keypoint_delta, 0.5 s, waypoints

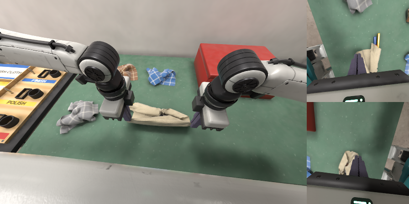R 158 386 173, 0 100 5, -12 5 -99, 2. L -103 387 202, 1 100 5, 12 -5 99, 2. Base. Head 6 54. Camera 1267, 0 81 58, 100 0 0

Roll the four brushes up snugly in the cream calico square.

R504459537503495521504499530 L505460537502495520503498530 B500500500
